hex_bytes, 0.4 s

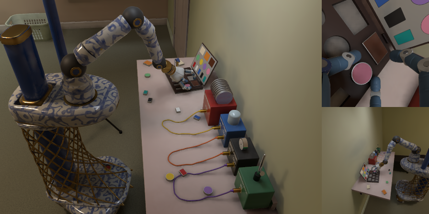R 167 959 1361, 71 67 22, 55 -33 -76, 52, tips 0 -34 147, 29 17 146, -29 17 147. Base. Camera 1002, 0 65 76, 100 0 0

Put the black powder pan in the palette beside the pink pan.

8207F280A81586584BA32800800800800800800800800800800800800
